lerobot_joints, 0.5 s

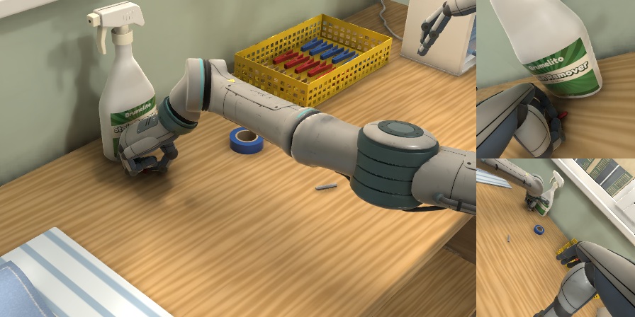R joints 150 34 58 116 93 61 -147, 469 -1 198, 0 0 -100, 90 43 0, 93, tips 15 -10 122, 21 103 119, 4 105 123, -13 105 119, -28 101 98. L joints 91 34 77 37 -89 -68 78, 754 421 -6, 5 -6 -100, -69 -72 0, 0, tips 18 -39 103, 20 -54 102, 7 -33 79, -8 -29 72, -17 -30 62. Torso joints 724. Camera -50 919 674, 62 -54 -57, -65 -76 2
{"right_j1.pos": 150.1, "right_j2.pos": 33.9, "right_j3.pos": 57.9, "right_j4.pos": 115.6, "right_j5.pos": 92.5, "right_j6.pos": 60.7, "right_j7.pos": -147.4, "right_grip.pos": 100, "right_thumb_x.pos": 14.8, "right_thumb_y.pos": -9.7, "right_thumb_z.pos": 122.0, "right_index_x.pos": 21.3, "right_index_y.pos": 103.4, "right_index_z.pos": 119.1, "right_middle_x.pos": 3.9, "right_middle_y.pos": 105.1, "right_middle_z.pos": 122.9, "right_ring_x.pos": -12.6, "right_ring_y.pos": 105.4, "right_ring_z.pos": 119.5, "right_little_x.pos": -28.4, "right_little_y.pos": 101.5, "right_little_z.pos": 98.4, "left_j1.pos": 91.3, "left_j2.pos": 34.4, "left_j3.pos": 77.1, "left_j4.pos": 36.8, "left_j5.pos": -89.3, "left_j6.pos": -67.8, "left_j7.pos": 77.6, "left_grip.pos": 0, "left_thumb_x.pos": 18.1, "left_thumb_y.pos": -38.6, "left_thumb_z.pos": 103.0, "left_index_x.pos": 20.0, "left_index_y.pos": -53.8, "left_index_z.pos": 102.3, "left_middle_x.pos": 6.7, "left_middle_y.pos": -32.9, "left_middle_z.pos": 79.1, "left_ring_x.pos": -8.5, "left_ring_y.pos": -29.3, "left_ring_z.pos": 71.7, "left_little_x.pos": -16.8, "left_little_y.pos": -30.0, "left_little_z.pos": 62.4, "t1.pos": 724.4}

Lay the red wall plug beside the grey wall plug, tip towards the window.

{"right_j1.pos": 150.1, "right_j2.pos": 33.9, "right_j3.pos": 57.9, "right_j4.pos": 115.6, "right_j5.pos": 92.5, "right_j6.pos": 60.7, "right_j7.pos": -147.4, "right_grip.pos": 100, "right_thumb_x.pos": 14.8, "right_thumb_y.pos": -9.7, "right_thumb_z.pos": 122.0, "right_index_x.pos": 21.3, "right_index_y.pos": 103.4, "right_index_z.pos": 119.1, "right_middle_x.pos": 3.9, "right_middle_y.pos": 105.1, "right_middle_z.pos": 122.9, "right_ring_x.pos": -12.6, "right_ring_y.pos": 105.3, "right_ring_z.pos": 119.5, "right_little_x.pos": -28.4, "right_little_y.pos": 101.5, "right_little_z.pos": 98.4, "left_j1.pos": 93.0, "left_j2.pos": 35.0, "left_j3.pos": 76.8, "left_j4.pos": 38.0, "left_j5.pos": -88.5, "left_j6.pos": -69.5, "left_j7.pos": 77.9, "left_grip.pos": 0, "left_thumb_x.pos": 17.7, "left_thumb_y.pos": -40.4, "left_thumb_z.pos": 101.6, "left_index_x.pos": 20.5, "left_index_y.pos": -50.2, "left_index_z.pos": 100.5, "left_middle_x.pos": 6.7, "left_middle_y.pos": -32.4, "left_middle_z.pos": 73.6, "left_ring_x.pos": -8.3, "left_ring_y.pos": -28.8, "left_ring_z.pos": 65.9, "left_little_x.pos": -15.8, "left_little_y.pos": -31.0, "left_little_z.pos": 60.4, "t1.pos": 724.3}
